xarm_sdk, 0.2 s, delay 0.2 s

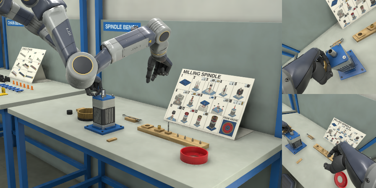R 465 -349 1153, -8 33 -94, 96 26 1, 12, tips 15 28 125, 15 66 125, 6 44 74, -10 40 66, -21 39 60. L 479 36 1011, 0 1 -100, -99 -12 0, 0, tips 17 -37 106, 18 -58 108, 6 -45 63, -10 -43 56, -22 -42 51. Base. Camera -478 -1222 1382, 70 68 -22, 70 -71 1
right.set_servo_cartesian([464.5, -349.1, 1152.5, 179.6, -20.0, 105.4])
right.set_gripper_position(103)
right.move_thumb(15.0, 28.3, 124.6)
right.move_index(15.3, 66.1, 125.1)
right.move_middle(6.4, 43.9, 74.5)
right.move_ring(-9.6, 39.9, 65.7)
right.move_little(-21.5, 39.2, 59.5)
left.set_servo_cartesian([478.9, 35.7, 1011.0, -179.9, 0.4, -83.2])
left.set_gripper_position(0)
left.move_thumb(16.6, -36.5, 105.7)
left.move_index(18.4, -57.5, 107.9)
left.move_middle(6.4, -44.7, 62.8)
left.move_ring(-10.0, -43.1, 55.8)
left.move_little(-21.8, -41.8, 51.0)
base.move(0.0, 0.0, 0.0)

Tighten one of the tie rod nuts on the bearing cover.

right.set_servo_cartesian([464.7, -349.2, 1152.6, 179.6, -19.9, 105.4])
right.set_gripper_position(98)
right.move_thumb(15.0, 28.5, 124.7)
right.move_index(15.2, 65.8, 125.0)
right.move_middle(6.4, 44.0, 74.7)
right.move_ring(-9.6, 39.8, 65.7)
right.move_little(-20.9, 39.1, 59.2)
left.set_servo_cartesian([478.7, 35.2, 1010.4, -179.8, 0.2, -96.0])
left.set_gripper_position(23)
left.move_thumb(16.2, -33.8, 106.6)
left.move_index(17.8, -60.6, 108.3)
left.move_middle(6.4, -44.7, 62.7)
left.move_ring(-10.1, -43.4, 55.6)
left.move_little(-21.4, -41.8, 51.0)
base.move(-0.1, 0.0, 0.0)
